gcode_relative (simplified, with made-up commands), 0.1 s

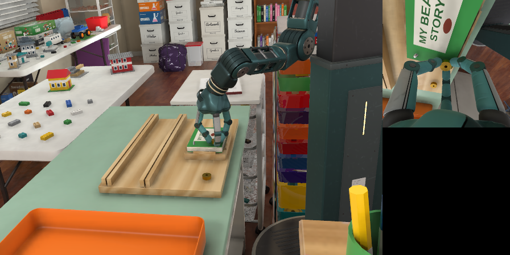R -58 407 842, -1 0 -100, -61 -79 1, 20, tips 0 -19 151, 15 9 152, -15 9 152. Base. Camera -1093 686 1340, 90 -18 -39, -23 -97 -8

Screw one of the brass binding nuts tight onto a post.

G91 G1 X0.2 Y0.4 Z0.0 A0.0 B0.0 C-11.9 S4.7
